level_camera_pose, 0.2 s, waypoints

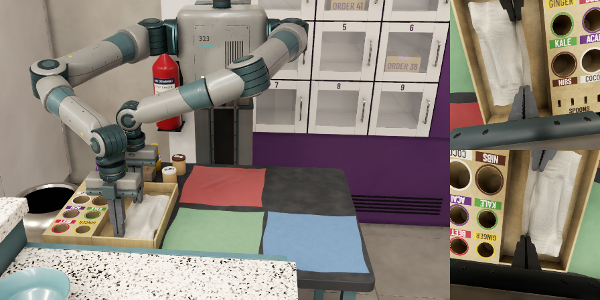R -283 709 1051, 0 100 0, 100 0 -10, 2. L -263 709 1224, -1 100 0, -100 -1 9, 3. Base. Camera 731, 0 41 91, 100 1 0
R429677513500600500600500490002 L434677556499600500400499509003 B500500500

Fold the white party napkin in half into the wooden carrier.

R429678513500600500600500490000 L433678556499600500400499509000
